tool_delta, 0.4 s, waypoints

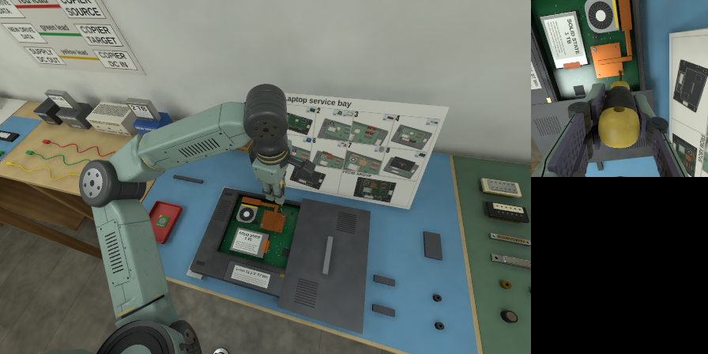R -29 508 296, 0 100 1, 41 -1 91, 31. Base. Camera 1562, -10 83 55, 99 12 0

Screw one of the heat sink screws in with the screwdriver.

R501504503501500603470 B499500500
